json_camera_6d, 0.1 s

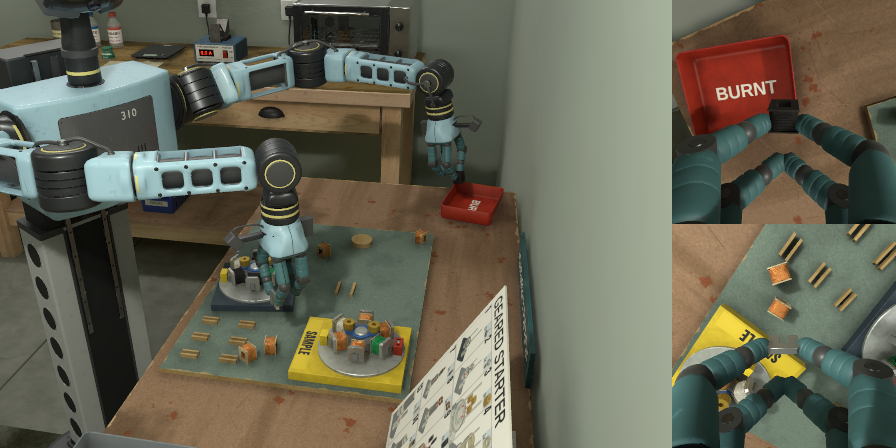R -84 108 1119, 1 89 46, -48 -40 78, 18, tips 19 -17 130, 19 17 130, -19 5 130, -19 -4 131. L 258 -120 1561, 21 88 43, -52 47 -71, 16, tips 19 16 129, 19 -17 131, -19 -5 130, -19 5 130. Base. Camera 733, -1 -89 -46
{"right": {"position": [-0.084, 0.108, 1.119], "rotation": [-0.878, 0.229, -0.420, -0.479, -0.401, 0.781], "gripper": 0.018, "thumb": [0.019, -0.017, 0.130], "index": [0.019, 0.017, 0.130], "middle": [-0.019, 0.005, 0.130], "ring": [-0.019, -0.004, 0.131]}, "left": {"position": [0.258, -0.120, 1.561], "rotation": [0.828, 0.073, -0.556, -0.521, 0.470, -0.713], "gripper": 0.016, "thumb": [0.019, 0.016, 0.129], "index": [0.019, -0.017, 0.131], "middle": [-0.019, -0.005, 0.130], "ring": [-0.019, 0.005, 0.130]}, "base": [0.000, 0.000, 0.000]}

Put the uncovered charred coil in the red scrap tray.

{"right": {"position": [-0.084, 0.108, 1.119], "rotation": [-0.878, 0.229, -0.421, -0.479, -0.401, 0.781], "gripper": 0.003, "thumb": [0.019, 0.011, 0.116], "index": [0.019, -0.027, 0.097], "middle": [-0.019, -0.033, 0.095], "ring": [-0.019, 0.036, 0.093]}, "left": {"position": [0.300, -0.111, 1.600], "rotation": [0.893, -0.013, -0.449, -0.378, 0.520, -0.766], "gripper": 0.001, "thumb": [0.019, -0.012, 0.114], "index": [0.019, 0.028, 0.097], "middle": [-0.019, 0.033, 0.096], "ring": [-0.019, -0.033, 0.096]}, "base": [0.000, 0.000, 0.000]}
